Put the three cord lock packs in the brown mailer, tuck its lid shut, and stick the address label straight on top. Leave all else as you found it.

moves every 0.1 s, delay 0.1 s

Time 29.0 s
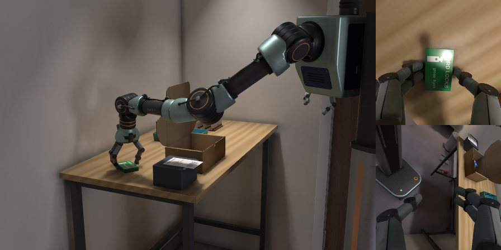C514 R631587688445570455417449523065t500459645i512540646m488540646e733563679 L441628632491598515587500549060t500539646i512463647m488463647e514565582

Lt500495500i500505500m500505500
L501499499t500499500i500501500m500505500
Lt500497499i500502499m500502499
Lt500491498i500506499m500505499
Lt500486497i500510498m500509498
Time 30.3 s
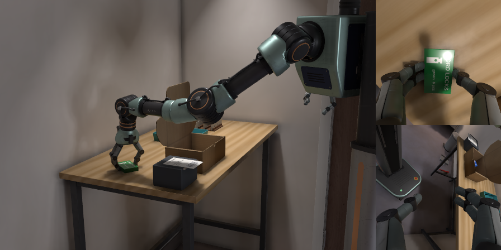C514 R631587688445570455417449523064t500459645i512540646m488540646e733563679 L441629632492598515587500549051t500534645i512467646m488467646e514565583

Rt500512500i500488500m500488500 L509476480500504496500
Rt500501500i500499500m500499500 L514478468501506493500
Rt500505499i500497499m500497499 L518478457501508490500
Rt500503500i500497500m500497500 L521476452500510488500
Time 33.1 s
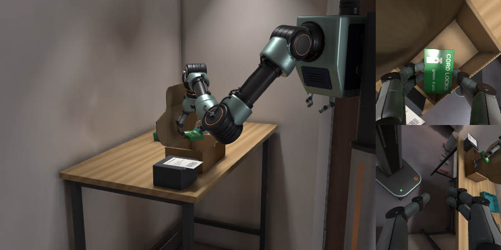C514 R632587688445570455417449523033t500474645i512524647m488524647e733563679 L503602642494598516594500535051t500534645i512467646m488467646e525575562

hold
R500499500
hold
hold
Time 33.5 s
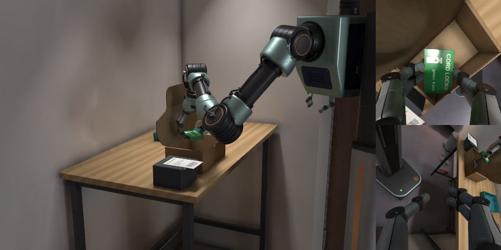C514 R631587689445570455417449523033t500474645i512524647m488524647e733563679 L503602643494598516594500534051t500534645i512467646m488467646e526575562

hold
L501508499
L501518499500499501500
L501525499
L501529498
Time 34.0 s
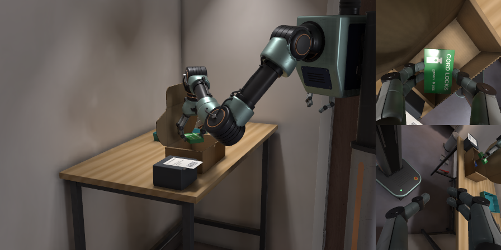C514 R631587689445570455417449523033t500474645i512524647m488524647e732563679 L503606643494598516594500535051t500534645i512467646m488467646e528577562

L501525499
L500517499
R501499499 L500513499
L501510499
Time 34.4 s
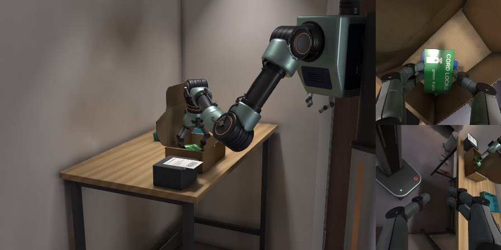C514 R631587689445570455417449523033t500474645i512524647m488524647e732563679 L503617643494598516594500535051t500534645i512467646m488467646e534581562

L501505499
hold
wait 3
L500500500
hold
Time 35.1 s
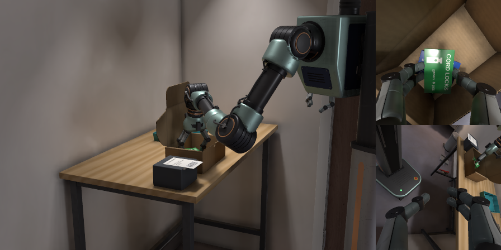C514 R632587689445570455417449523033t500474645i512524647m488524647e733563679 L503620643494598516594500535051t500534645i512467646m488467646e535582561

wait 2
Lt500493499i500506499m500505499
L500500499t500499500i500501500m500501500
Lt500501500i500498500m500498500
L500499499t500502500i500497500m500497500
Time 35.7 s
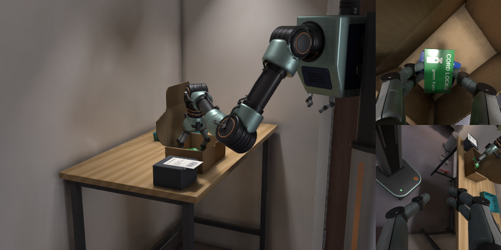C514 R632587689445570455417449523033t500474645i512524647m488524647e733563679 L503620643493598516594500535053t500536646i512466647m488466646e536582562

L501491499t500503500i500496500m500496500
L501482499t500506500i500495500m500495500
L501474500
L502469501501502499500t500503500i500497500m500497500
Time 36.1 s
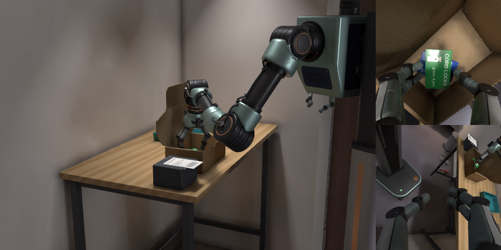C514 R632587689445570455417449523033t500474645i512524647m488524647e733563679 L503615643493598516594500535062t500540646i512461647m488461646e534581562

L508472507503507499500
L515480515504512498500
L524487525507519497500
L532489533510526496500
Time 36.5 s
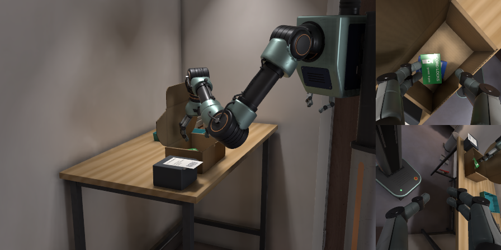C514 R631587689445570455417449523033t500474645i512524647m488524647e733563679 L508605648498598522597497522065t500542645i512459646m488460646e530579565

L536490537512529496500
L535491537512529496500
L529493529509524497500
L519495519506516498500
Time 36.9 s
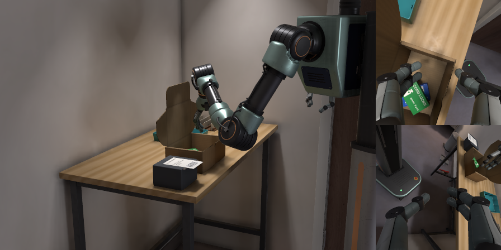C514 R632587689445570455417449523033t500474645i512524647m488524647e733563679 L523601664516592535597491479065t500542645i512459646m488460646e539586579

L509497509504508499500
L503499502
hold
hold
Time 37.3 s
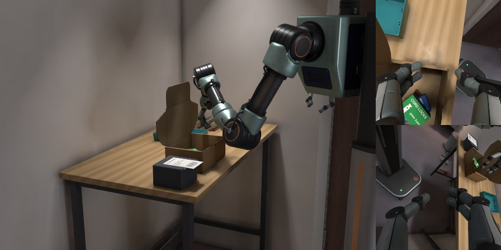C514 R632587689445570455417449523033t500474645i512524647m488524647e733563679 L527600668521591537594491468065t500542645i512459646m488460646e542588585

hold
L500499499
L500499498
hold
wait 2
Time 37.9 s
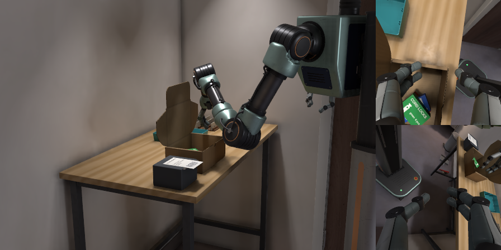C514 R632587689445570455417449523033t500474645i512524647m488524647e733563679 L527600668521591537594491468065t500542645i512459646m488460646e542588584

L500500499 B500500503
B499501513
B498502526
B496502539
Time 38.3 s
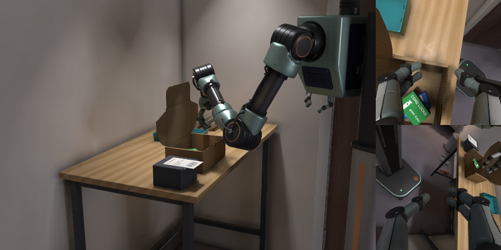C514 R629587688446570454416449521033t500474645i512524647m488524647e731563680 L525600665520591537595491471065t500542645i512459646m488460646e542588583

B495502550
B494503559
B494504568
B494504573
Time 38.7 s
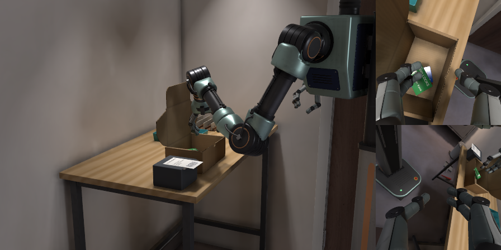C514 R615587683454570446414449507033t500474645i512524647m488524647e719563691 L516600643514591540599491486065t500542645i512459646m488460646e546588567

B493503573
L500499499 B493503572
B494504568
B495504564
